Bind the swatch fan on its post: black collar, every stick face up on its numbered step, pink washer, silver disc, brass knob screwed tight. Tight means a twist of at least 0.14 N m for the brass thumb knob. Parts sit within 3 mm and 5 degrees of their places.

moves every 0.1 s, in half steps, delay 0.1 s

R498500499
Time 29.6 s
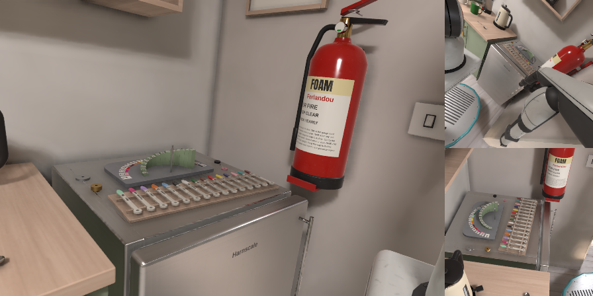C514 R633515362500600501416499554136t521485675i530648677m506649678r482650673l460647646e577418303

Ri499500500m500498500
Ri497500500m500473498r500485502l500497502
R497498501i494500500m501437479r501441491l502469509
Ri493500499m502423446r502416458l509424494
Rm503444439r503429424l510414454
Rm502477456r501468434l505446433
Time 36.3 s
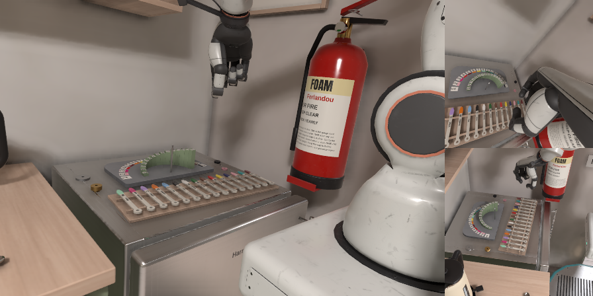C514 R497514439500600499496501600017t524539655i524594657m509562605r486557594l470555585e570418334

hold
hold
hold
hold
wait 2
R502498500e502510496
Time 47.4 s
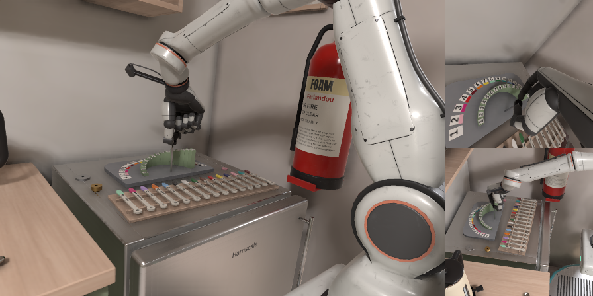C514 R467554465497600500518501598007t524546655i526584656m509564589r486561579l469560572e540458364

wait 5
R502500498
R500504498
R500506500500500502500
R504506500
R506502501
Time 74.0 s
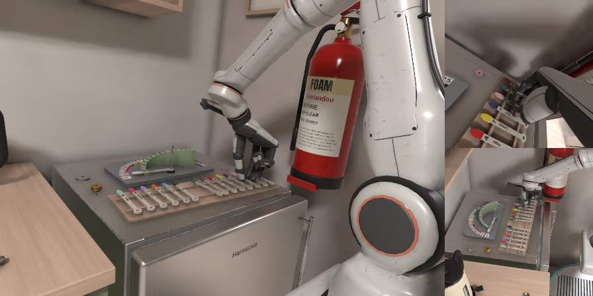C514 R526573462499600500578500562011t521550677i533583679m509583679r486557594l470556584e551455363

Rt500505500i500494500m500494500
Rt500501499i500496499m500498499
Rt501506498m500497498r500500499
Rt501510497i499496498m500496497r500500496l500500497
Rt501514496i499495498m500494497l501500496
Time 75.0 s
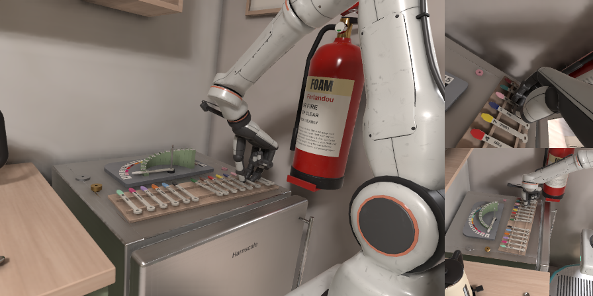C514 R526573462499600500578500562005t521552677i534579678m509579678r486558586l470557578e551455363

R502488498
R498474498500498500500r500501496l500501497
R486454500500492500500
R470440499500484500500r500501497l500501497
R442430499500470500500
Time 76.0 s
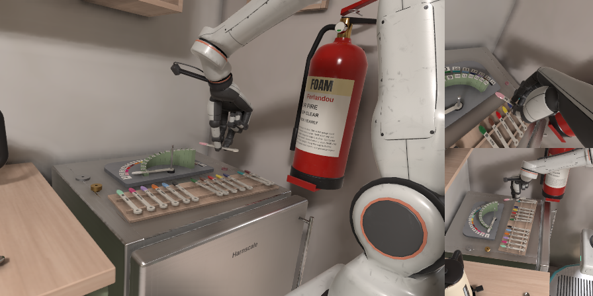C514 R497547461501600500535500594005t521552677i534579678m509579678r486560580l469559572e554452353

R379488498500434504500
R379498498500434504500
R382502496500434504500
R392502497500440504500
R410506498499450506500
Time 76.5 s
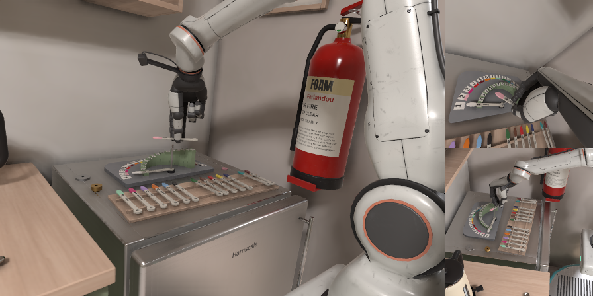C514 R465546460502600499476501597005t521552677i534579678m509579678r485560580l469559572e547454358

R432512498499462506500
R462518500501478506500
R488522499
R502516498
R504506500
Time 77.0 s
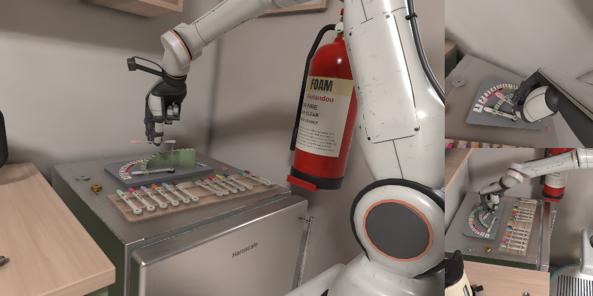C514 R455550460500600500458500591005t521552677i534579678m509579678r485560580l469559572e544456361

R502500500500500502500
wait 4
Rt502513496
hold
hold
R504500498t502516495i498493497
R504504500500502500500m499493498
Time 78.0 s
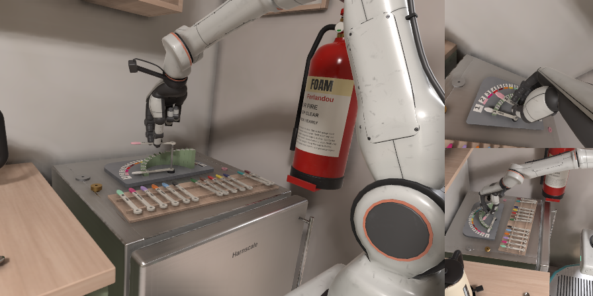C514 R455550460499600499458500591005t521553677i534579678m509579678r485560580l469559572e544456362

R502506500
R500504500m499493497
R502502498
hold
R502500498
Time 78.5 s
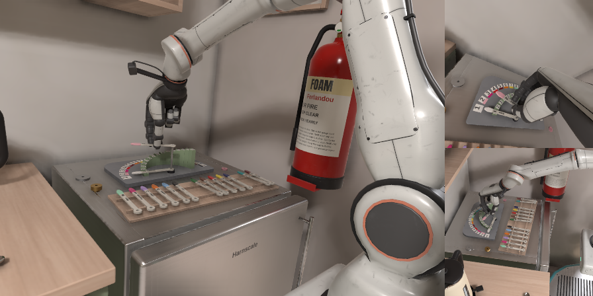C514 R455552460499600499459500591005t521553677i533579678m508579678r485560580l469559572e543457362

R500500500
hold
R502500498
R502498496
R500498498
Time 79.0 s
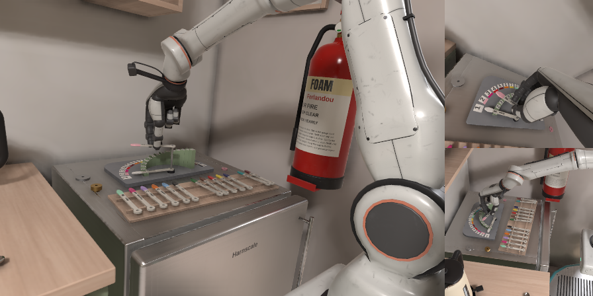C514 R455553460499600499459500591005t521553677i533579678m508579678r485560580l469559572e543457362

hold
R500498498
hold
hold
hold
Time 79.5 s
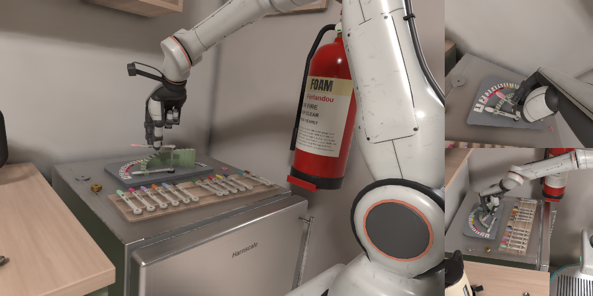C514 R455552460499600499459500591005t521553677i533579678m508579678r485560580l469559572e543457362

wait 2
R502498498
R504500498
R504502498
R504504498
R502506498
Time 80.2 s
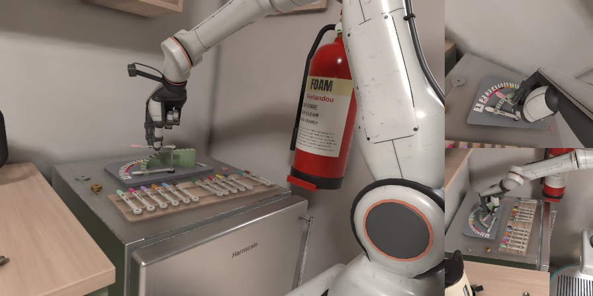C514 R455553460499600499459500591005t521553677i533579678m508579678r485560580l469559572e543457362

R502510498
R502512498
R504514498
R502512498
R502512500
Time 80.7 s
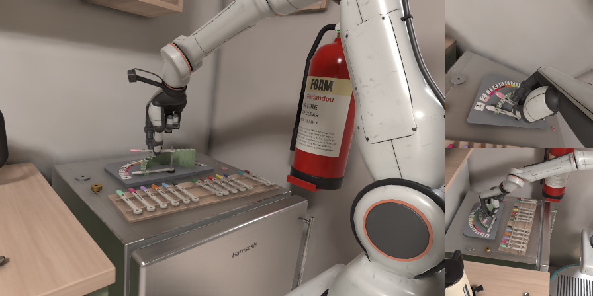C514 R455557460499600499459500591005t521553677i533579678m508579678r485560580l469559572e542457363

R502512500
R502512498
R502510498
R502512498
R502512500
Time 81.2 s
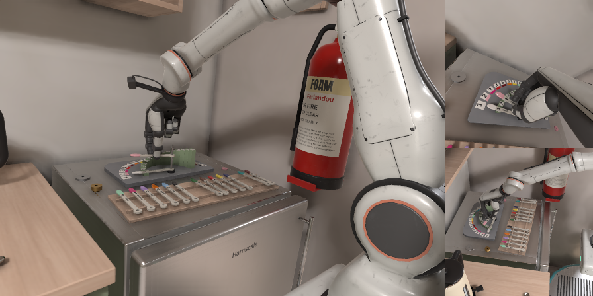C514 R455561460499600499459500591005t521553677i533579678m508579678r485560580l469559572e541458364

R502512500
R502512498
R502512498
R502512498
R502512500
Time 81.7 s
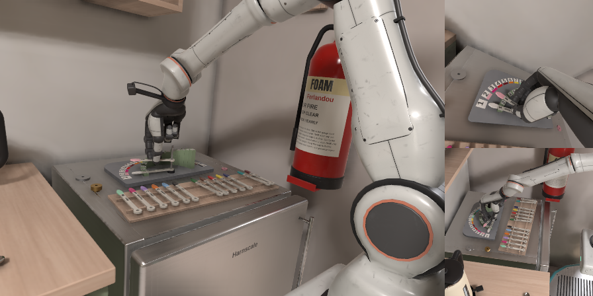C514 R455564460499600499459500591005t521553677i533579678m508579678r485560580l469559572e541458365

R502512500t501516494i499493498
R502510498
R502506498
hold
hold
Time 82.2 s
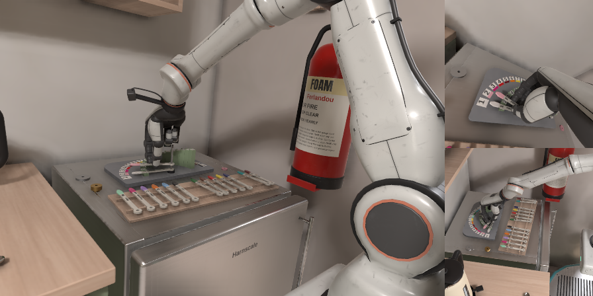C514 R455567460499600499459500591004t521553676i534579678m508579678r485560580l469559572e540459365

hold
Rt501508498i499496499m500496498
Rt500500501i500499500m500499500
Rt500499500i500501500m500501500
Rt500499499i500502500m500502500
Rt500499499i500503500m500503500
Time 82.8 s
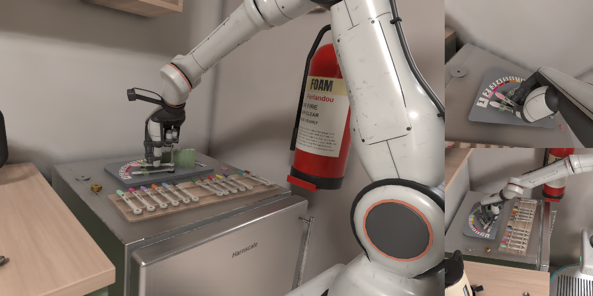C514 R455567460499600499459500591008t521551677i534581678m509581679r485560580l469559572e540459365

Rt500498500i500503500m500503500
Rt500497500i500503500m500503500
Rt500498500i500503499m500503499r500497504l500500503
Rr500497509l501497507
Ri500501500r500497509l500498505
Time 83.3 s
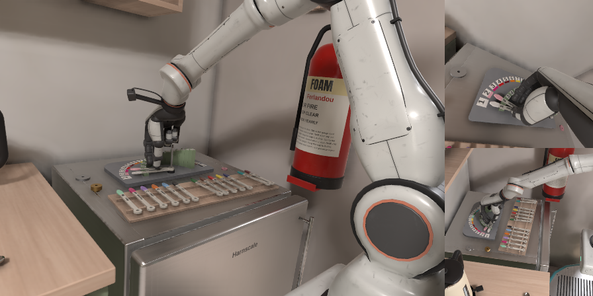C514 R455567460499600499459500591015t521548676i534585678m509585678r486558584l469558576e540459365

Rr500500504l501497507
Rr500500503l501499506
R502496500r500500503l502498504
Rl501500502
R502490498r500500503l500500501
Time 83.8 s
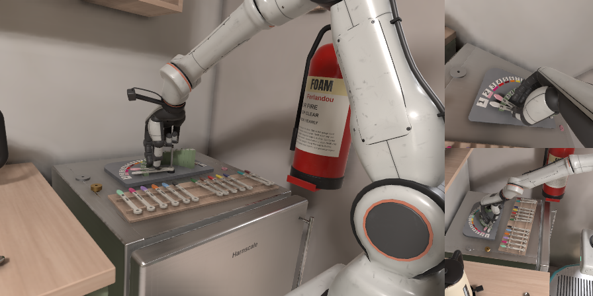C514 R455567460499600499459500591016t521548676i534585678m509586678r486557591l470555584e540459365

R502482498r500500503l500500501
R502462498
R502440500
R503420492500506500500
R504412480500514500500
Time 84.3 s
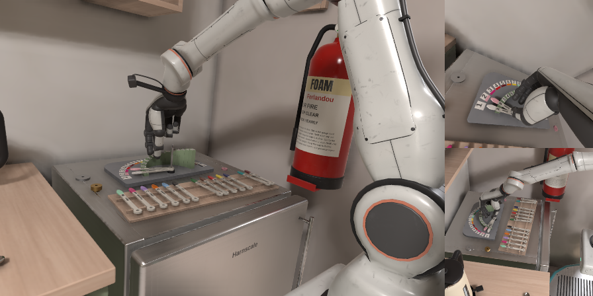C514 R456555459499600500461500592016t521548676i534585678m509586678r486557594l469555585e543457362

R503428458500528500500
R505468438498544498500
R507500424500554498500
R508516412500564498500
R510528400500574498500i500498500m500499500
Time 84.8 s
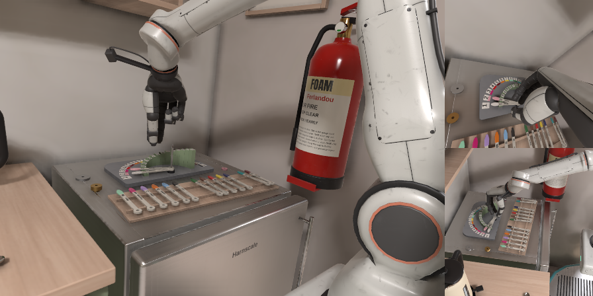C514 R457547442498600500503500600016t521548676i534585678m509586678r486557594l469555585e545454353

R508542394498576496500t501501500
R509552392498576496500t501500500
R509552402496572496500t501502500i500498500m500499500
R508550412496566498500t501507498i499496498m500496498r500501497l501501497
R508546428496552498500t500499500i500500499m501500500r500501500l501500500
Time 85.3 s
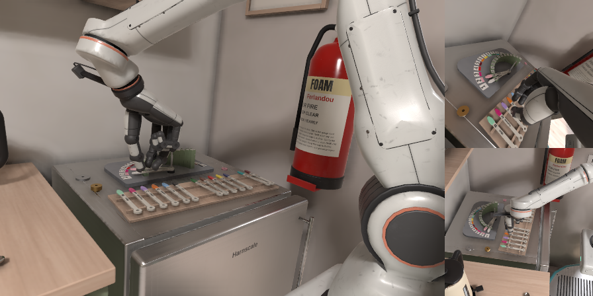C514 R459559416499600501565500576010t522551676i533582678m509584677r486557593l470555584e532458351

R506542446496538498500t499499501i500502501m500500501r500500501
R506536468496522498500i501503501
R505530489
R504518496496502500500
hold
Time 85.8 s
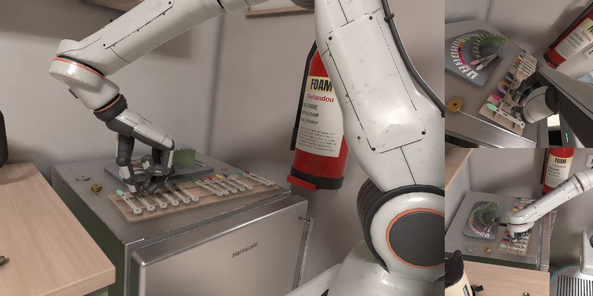C514 R460568408500600500579500562012t521550677i534583678m509584678r486557594l470555585e526461352

hold
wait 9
R504500502
hold
R502498500
hold
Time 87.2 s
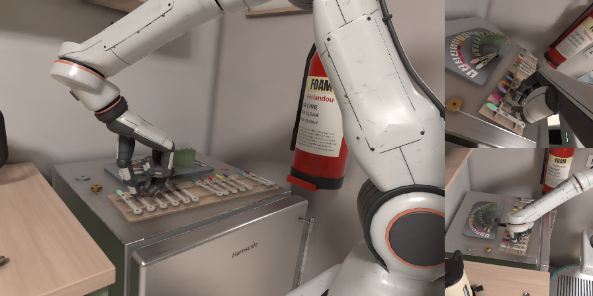C514 R460568408500600499579500562012t521550677i534583678m509584678r486557594l470555585e526461352

hold
R504508502
R501518506
R501522506
R502520502t500503500i500499501m500498500
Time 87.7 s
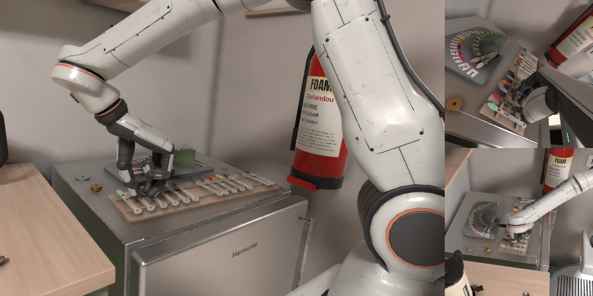C514 R460571409500600499579500562012t521550677i534583678m509584678r486557594l470555585e524462353

R504514500t500506500i500496501m500494500
Ri500495500
Ri500493499m500494499
Rt501505498i499497498m500498498r500500499
R502502498t501510496i499496498m500497497r500501497l500501497
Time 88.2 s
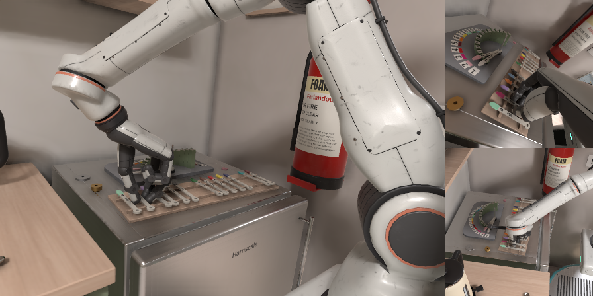C514 R460573409500600499579501562006t521552678i535580679m509579679r486557594l470555585e524462353

Rt502515495i498495498m500495497r500500496l501500496
Rr500500496l501501496
Rt502513496i499494498r500500496l501501496
Rr500500496l501501496
Rr500501496
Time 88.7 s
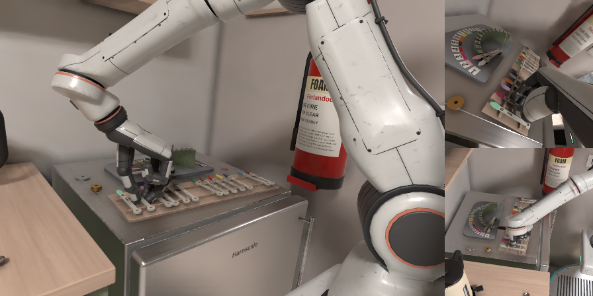C514 R460573409500600499579501562005t521553676i534580678m509580678r486557588l470557579e524463353

R504500500m499494497r500501496l500501497
R504490500r500501496l500501497
R504478500
R503456510500494500500r499501497l500501497
R501440524500484500500
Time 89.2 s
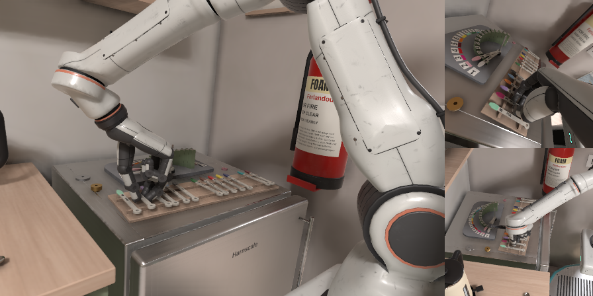C514 R460570409500600499578500562005t521553676i534580678m509580678r486558583l470558575e526461353

R498428548500470500500
R496420570500458500500i498494498m500494498r500502498l500501499
R494420588500448500500
R495424596502442502500
R494446604502438502500
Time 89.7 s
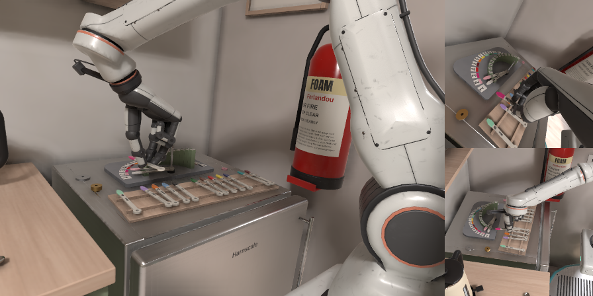C514 R458551426500600498551501586005t521553676i534580678m509580678r486560580l469560572e536457353

R493472610502434502500
R491494608502436502500
R492498602504438504500
R495504590503446506500
R498510572503458506500
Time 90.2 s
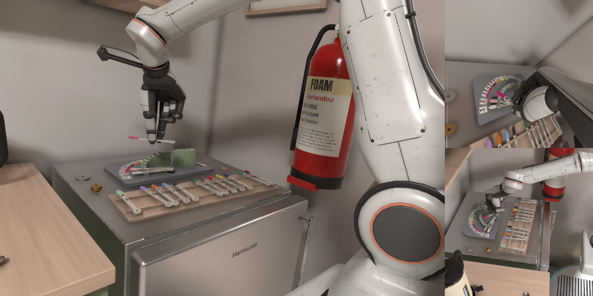C514 R455546455501600498494502600005t521553676i534580678m509580678r486560580l469560572e540457360

R499518544504474504500
R500522516504490504500
R502518500
hold
R500500498
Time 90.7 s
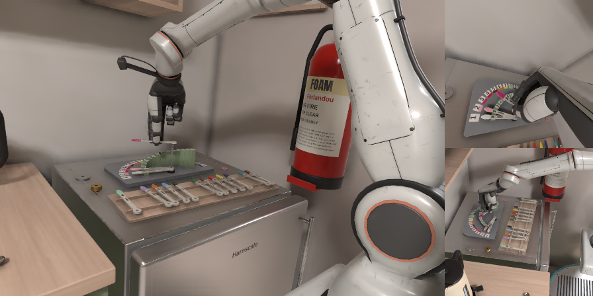C514 R455550463499600499478501598005t521553676i534580678m509580678r486560580l469560572e540458363

hold
hold
hold
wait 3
R502502498500498500500t501514496m499493497r499501499
R502506496500496500500t501515495i499493498
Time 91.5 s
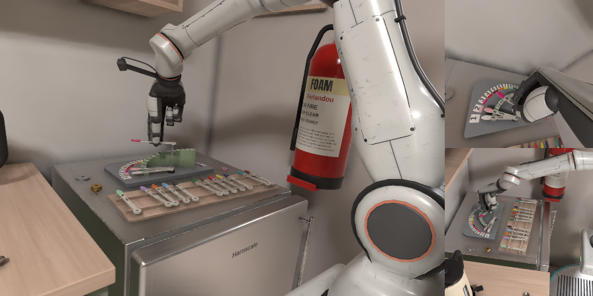C514 R455550463499600499478500598005t521553676i534580678m509580678r486560580l469560572e540458363

R502506498t501516495m499492496
R502504500r500501500
R502504500
R502502498m500493497
R500500498
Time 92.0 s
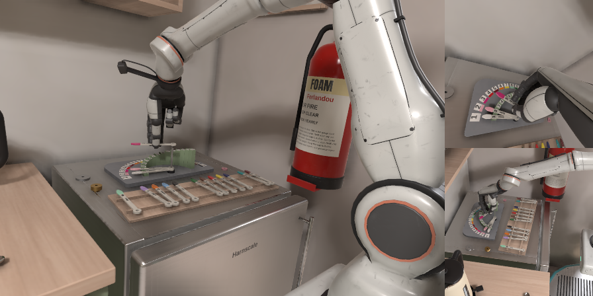C514 R455552462499600499477501597005t521554677i534580678m508579678r486561579l469560572e540458364

hold
hold
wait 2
R500498498
hold
hold
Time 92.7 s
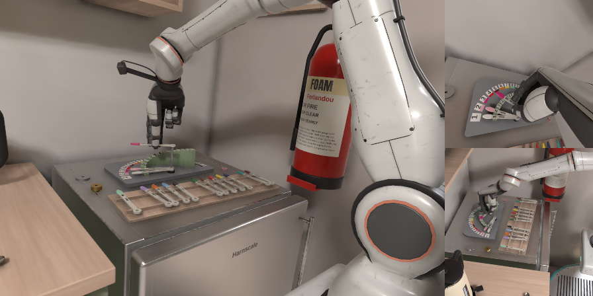C514 R454552462499600499477501597005t521554677i534580678m509580678r486561579l469560572e540458364

R500498500
hold
hold
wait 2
R504500500
hold
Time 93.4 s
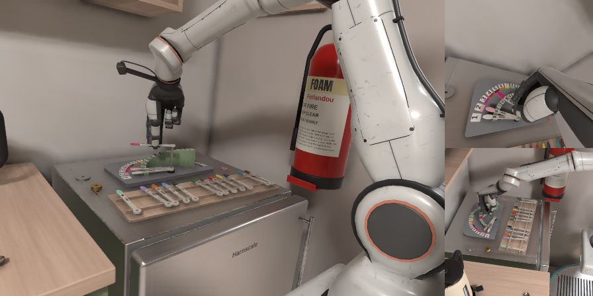C514 R454553462499600499477501597005t521554677i534580678m509579678r486561579l469560572e539458364

R504500500
R504504498
R504508498
R502510498
R502512500
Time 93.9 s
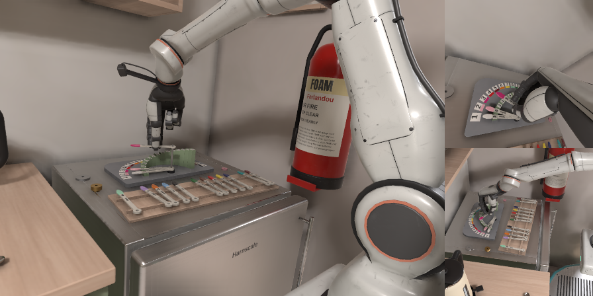C514 R454554462499600499477500597005t521554677i534580678m509579678r486561579l469560572e539458364

R502512500
R502512500
R502512498
R502512498
R502512498
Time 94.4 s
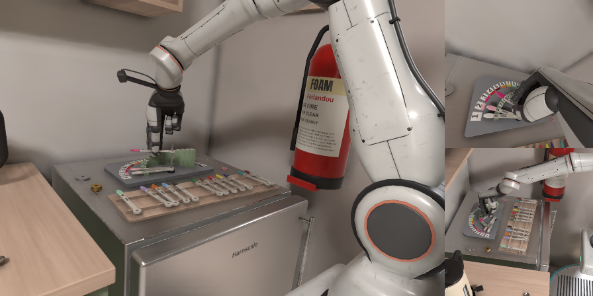C514 R454558462499600499477501597005t521554677i534580678m509579678r486561579l469560572e538459365

R502512500
R502512500
R502512500
R502512498
R502512498
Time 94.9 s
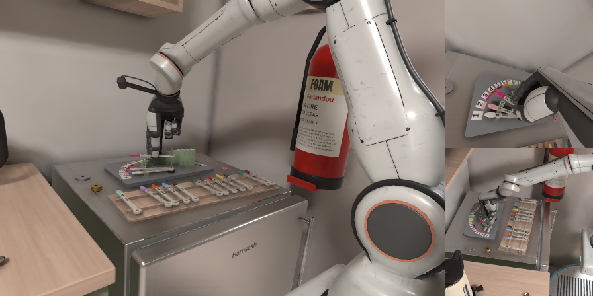C514 R454562463499600499477501597005t521554677i534580678m509579678r486561579l469560572e538460366

R502512500
R502512500
R502512500
R502512498
R502510498
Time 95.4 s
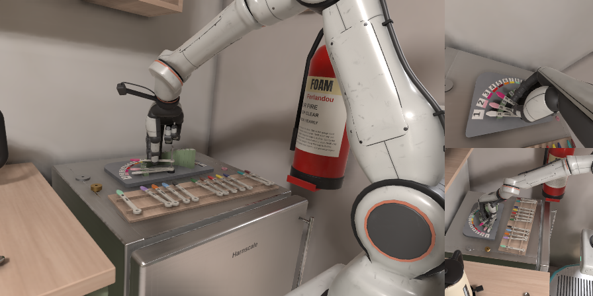C514 R454566463499600499477501597005t521554677i534580679m509579678r486561579l469560572e537460367

hold
R502500500
hold
hold
Rt501508498i499496499m500497499
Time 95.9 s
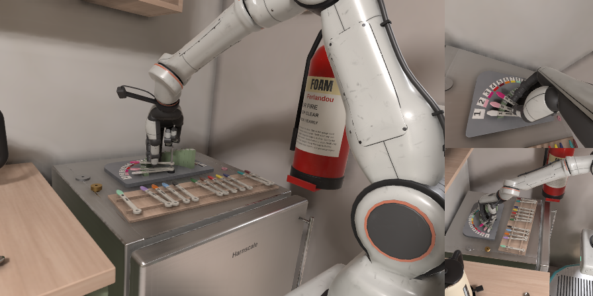C514 R454567463499600499477501597005t521553677i534580679m509580678r486561579l469560572e536461367

Rt499500500i500499500m500499500
Rt500499500i500501500m500501500
Rt500499500i500502500m500502500
Rt500499500i500503500m500503500
Rt500498500i500503500m500503500
Rt500496500i500504500m500503500r500497504l501498504
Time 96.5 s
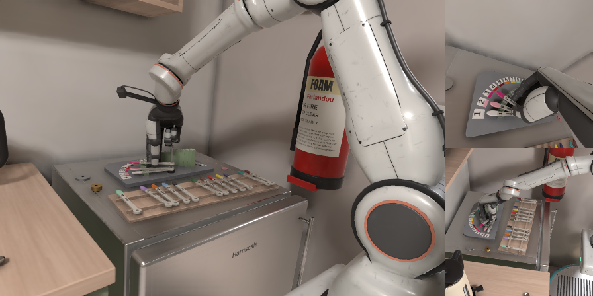C514 R454567463499600499477501597011t521551677i534583679m509583678r486561579l469560572e536461367

Ri500502500r500496505l500498504
Rr500497509l501497508
Ri500500499r500499506l500499505
Rl501500505
Rt501500500r500500503l501500502
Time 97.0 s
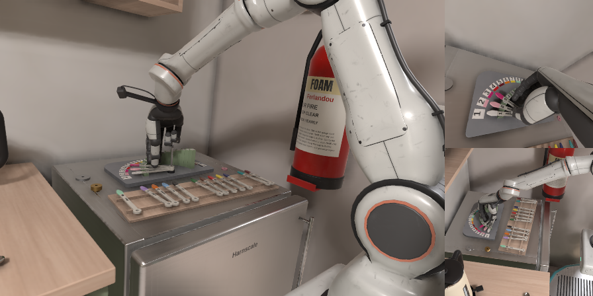C514 R454567463499600499477501597016t521548677i534585678m509585678r486557589l469557580e536460367

Rr500500503l501500502
Rr500500503l500500502
Rr500500503l500500502
Rl500499502
R502492498
R502482498l501499501
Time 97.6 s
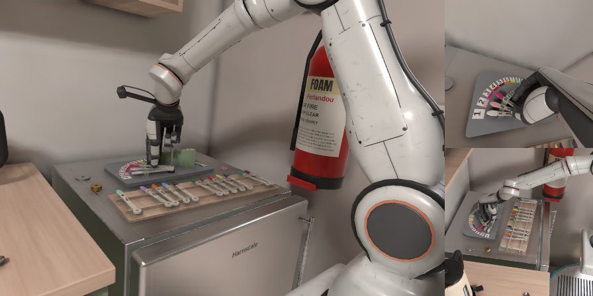C514 R454566463499600499477501597016t521548677i534585678m509585678r486557593l469556584e537460367

R502462500
R502438500
R508418497500504500500
R523410493500512500500
R550428486500528500500
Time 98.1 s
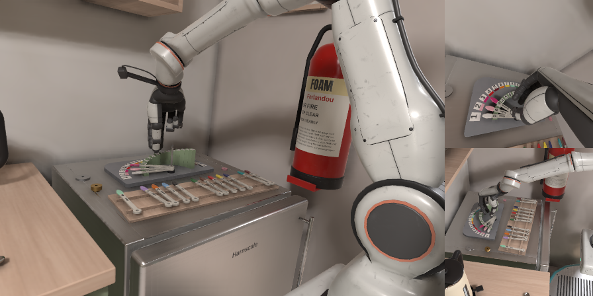C514 R456550462498600500481500598016t521548677i534585678m509585678r486557594l470555585e541457362

R585468476498550500500
R609506466498564498500
R615528465500568496500
R611540467500566496500t500503499m500498499
R608548468498564496500t500507499i499499500m500497499r500500498l500500498
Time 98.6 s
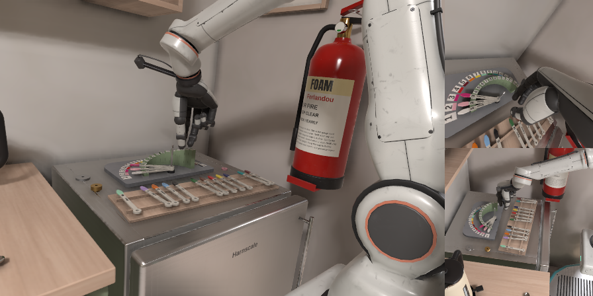C514 R483551454497600500535501594015t521548677i534585678m509584678r486557594l470555585e549453354

R604550470498562496500t500502499i500501500m500499499r499500500l500500499
R598550471498558496500t500504499i499499500m500498500r500500499
R583546476496548496500t500497500i500499500m500501500r500500501l500500501
R565544481496538496500t500498501m500501501
R542538487498526496500
